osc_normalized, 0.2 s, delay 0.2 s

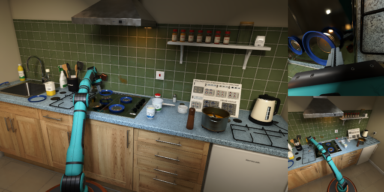R 808 554 57, 12 -33 -94, -32 88 -35, 3. Base. Camera -440 -897 720, 77 53 -36, 58 -81 3

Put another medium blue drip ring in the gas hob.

[-0.008, 0.000, -0.106, 0.012, -0.007, 0.014, 1.00, 0.000, 0.000, 0.000]
